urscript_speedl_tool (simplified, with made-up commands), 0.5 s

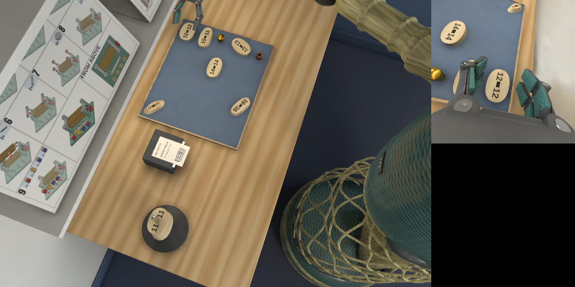R -115 1291 940, -25 71 -66, -94 -1 35, 70. Base. Camera 1369, 0 95 32, 100 0 0

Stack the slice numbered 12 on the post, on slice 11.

speedl(in_tool([-0.040, -0.001, 0.043, 0.01, 0.00, -0.01]), a=5)
rq_move(95)
set_base([0.000, 0.000, 0.000])
